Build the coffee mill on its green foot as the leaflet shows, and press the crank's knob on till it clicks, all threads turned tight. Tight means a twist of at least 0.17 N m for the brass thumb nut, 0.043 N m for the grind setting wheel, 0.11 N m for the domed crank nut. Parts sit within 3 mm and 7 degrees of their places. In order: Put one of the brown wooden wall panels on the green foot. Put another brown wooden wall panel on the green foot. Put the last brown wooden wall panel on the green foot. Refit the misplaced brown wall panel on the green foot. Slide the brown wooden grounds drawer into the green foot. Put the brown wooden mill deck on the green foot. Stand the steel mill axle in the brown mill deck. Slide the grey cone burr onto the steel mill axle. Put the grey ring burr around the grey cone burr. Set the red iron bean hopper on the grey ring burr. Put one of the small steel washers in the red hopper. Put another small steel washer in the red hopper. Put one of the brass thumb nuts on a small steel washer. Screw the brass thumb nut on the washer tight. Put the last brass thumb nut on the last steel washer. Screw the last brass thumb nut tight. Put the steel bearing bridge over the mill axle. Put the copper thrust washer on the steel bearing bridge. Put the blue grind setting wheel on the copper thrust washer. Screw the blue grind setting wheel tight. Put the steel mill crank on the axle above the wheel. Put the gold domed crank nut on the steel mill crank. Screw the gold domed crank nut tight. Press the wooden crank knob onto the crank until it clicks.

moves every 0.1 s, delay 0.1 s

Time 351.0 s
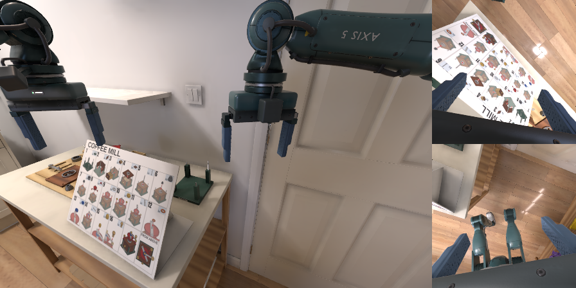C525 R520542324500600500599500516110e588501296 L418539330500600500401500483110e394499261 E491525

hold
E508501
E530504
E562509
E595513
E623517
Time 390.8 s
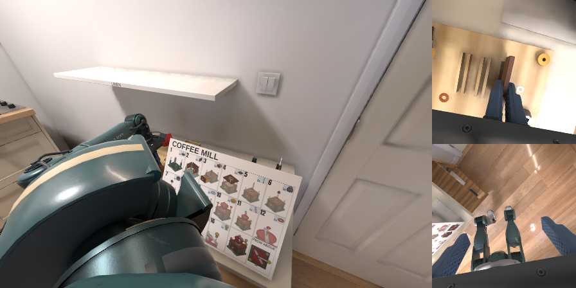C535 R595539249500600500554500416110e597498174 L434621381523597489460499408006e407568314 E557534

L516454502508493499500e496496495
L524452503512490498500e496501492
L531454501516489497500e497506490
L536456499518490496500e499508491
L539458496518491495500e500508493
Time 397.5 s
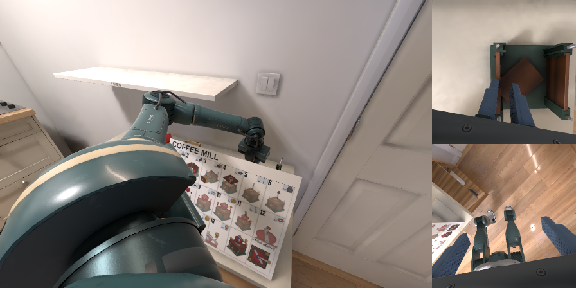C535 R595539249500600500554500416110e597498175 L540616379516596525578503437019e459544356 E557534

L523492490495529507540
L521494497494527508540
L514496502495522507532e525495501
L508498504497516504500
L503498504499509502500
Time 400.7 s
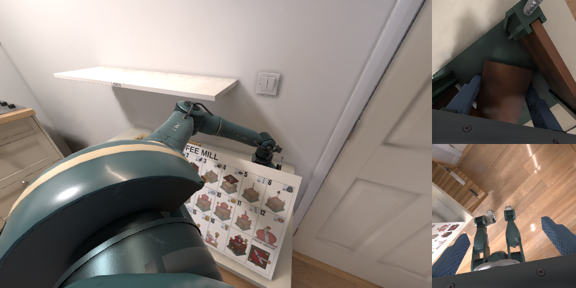C535 R595539249500600501554500416110e597498175 L550637376511599504530501405068e478551357 E557534

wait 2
L500501500500501500500
L501501500500503500500
L501501500500504500500
L501501500500504501500
L501500500500504501500
L501500500499504500500
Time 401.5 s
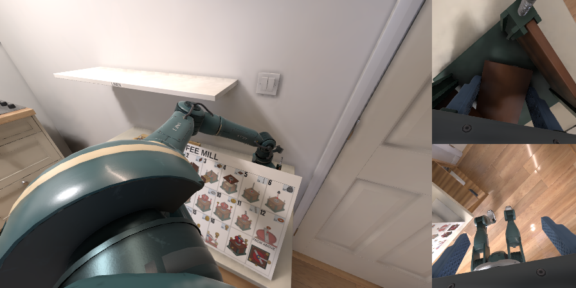C535 R595539249500600501554500416110e597498175 L551637376510599504526501403068e479551357 E557534

L501500500500504500500
L501500500500504500500
L501500500500504501500
L501500500500503501500
L501500500500503500500
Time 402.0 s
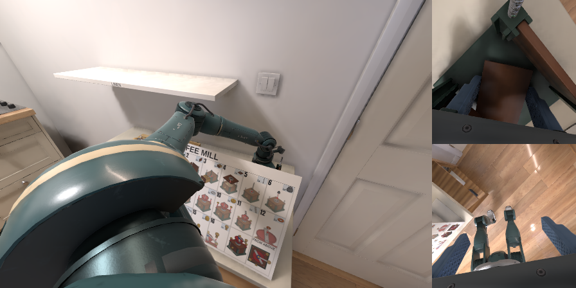C535 R595539249500600501554500416110e597498175 L551637376510599503519501402068e479551357 E557534

L501500500500504500500
L500500500500504500500
L501500500500504500500
L501500500500503500500
L501500500500503500500
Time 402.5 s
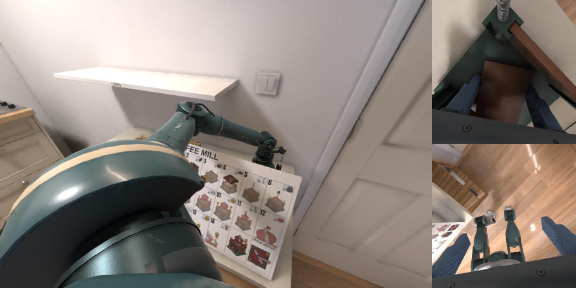C535 R595539249500600501554500416110e597498175 L552637376510599502512501401068e480552357 E557534

L500500500500504500500
L500500500500504501500
L500500500500503501500
L501500500500504500500e502497500
L501500500500504500500
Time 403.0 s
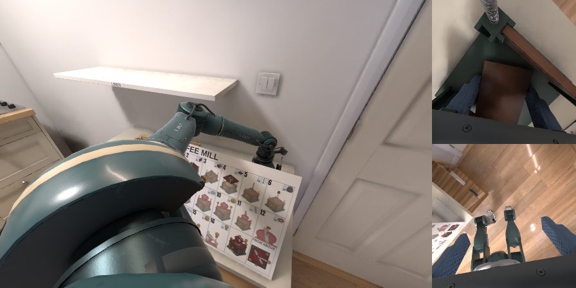C535 R595539249500600501554500416110e597498175 L552637376510599501506501400068e480552357 E557534

L501500500500504500500
L501500500500503500500
L501500500500503500500
L501500499500504500500
L501500499500504500500
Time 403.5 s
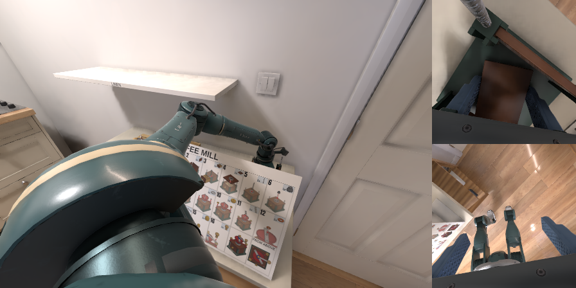C535 R595538249500600501554500416110e597498175 L552637376510599500499501400068e481551357 E557534

L501500499500504500500
L501500500500504500500
L500500500500503500500
L500500499500503500500
L501500499500504500500
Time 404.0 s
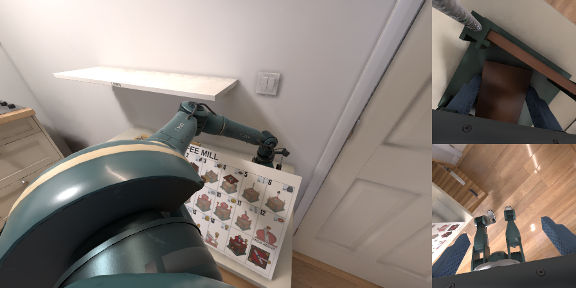C535 R595539249500600501554500416110e597498175 L553637376511599500492500400068e481551357 E557534

L501500500500504500500
L501500500500503500500
L500500500501503500500
L500500499501504501500
L500500499500504501500
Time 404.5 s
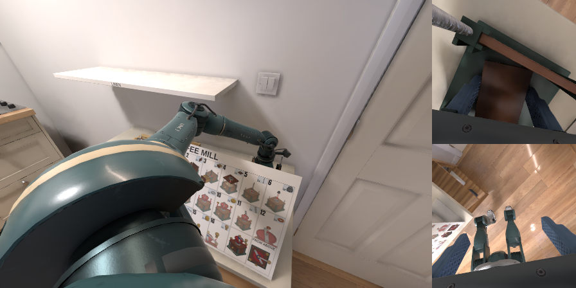C535 R595539249500600500554500416110e597498175 L553637376511599500486501401068e481551357 E557534

L501500499500504500500
L501500500500503500500
L500500500500503500500
L500500500500504500500
L500500500500504500500
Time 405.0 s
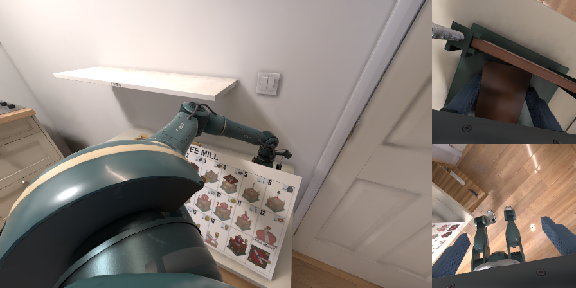C535 R595539249500600501554500416110e597498175 L553637375510599499479501402068e482552357 E557534

L501500500500503500500
L501500499500503500500
L501500499500504500500
L500500499500504500500
L500500499500504500500
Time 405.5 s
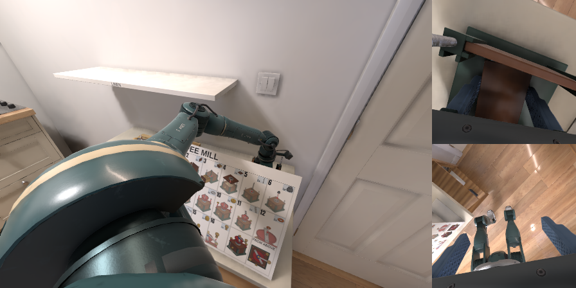C535 R595539249500600501554500416110e597498175 L554637375510599498472501404068e482552357 E557534

L500500499500504500500
L501500499501503500500
hold
L500500500500501500500
hold
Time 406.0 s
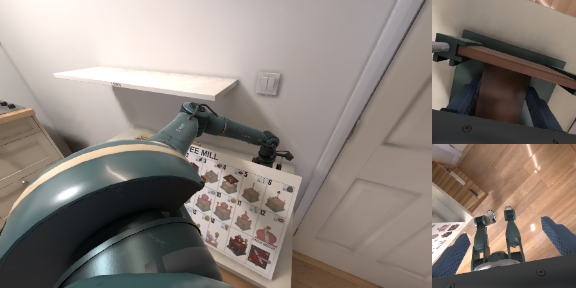C535 R595539249500600501554500416110e597498175 L554636375510599498467501405068e482552357 E557534

hold
L500500500500501500500
L500500500500503500500
L501500499500503500500
L501500499500503500500
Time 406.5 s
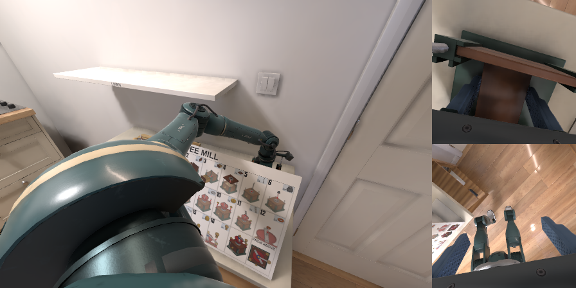C535 R595539249500600501554500416110e597498175 L554637375510599497464501407068e482552357 E557534

L501500499500504501500
L500500499500504501500
hold
hold
hold
L500490500
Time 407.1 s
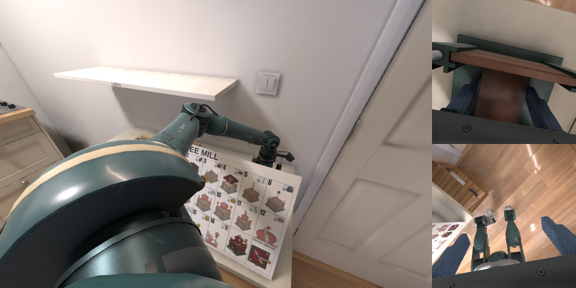C535 R595539249500600501554500416110e597498175 L554636374509600496460500408068e483552357 E557534

L500479500
L500472500
L500472500
L500472500500500500500
L500472500
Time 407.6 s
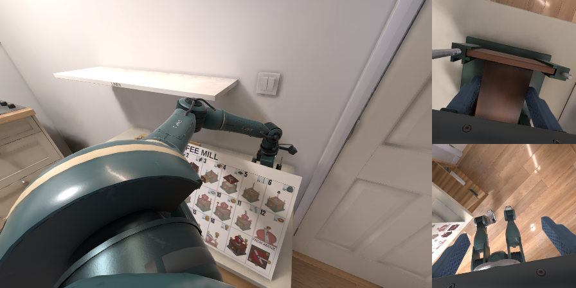C535 R595539249500600501554500416110e597498175 L554626374509600497460501408068e480548357 E557534

Re500500499 L499470496502500498500e490485501
L497467491503500497500
L493459486505499495500
L489453483507499493500
L484451481508499492500
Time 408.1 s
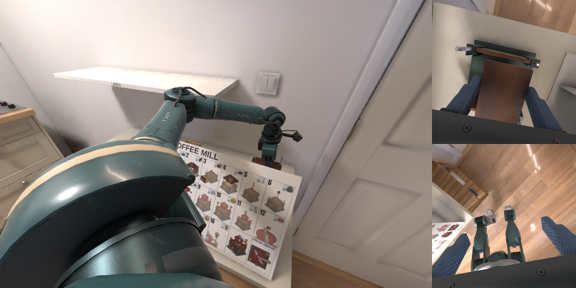C535 R595539249500600500554500416110e597498174 L553608371514599502461507408068e472541358 E557534

L480452482508499492500
L474455485508499492500
L467458488507500492500
L461462491505500493500
L456467495505500493500
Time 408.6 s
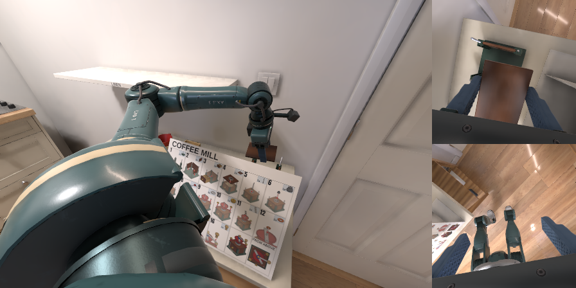C535 R595539249500600500554500416110e597498175 L540583362529594517465527410068e449539354 E557534

L452472499504499494500
L449476503504499496500
L447480506504500497500e460526470
L446484509504500498500e464527468
L446487512503500499500e469527468
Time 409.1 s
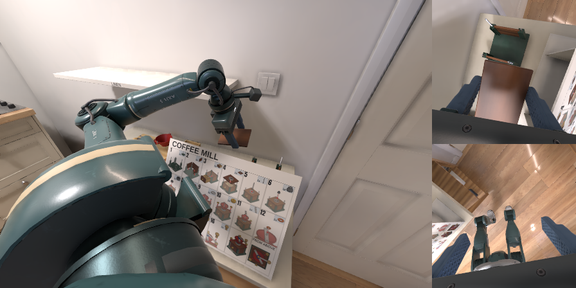C535 R595539249500600501554500416110e597498175 L514568361539589525469538413068e424548340 E557534

L445489514504499500500
L445491516504499500500
L445493519504499501500
L445496521504499503500
L445500521505498504500
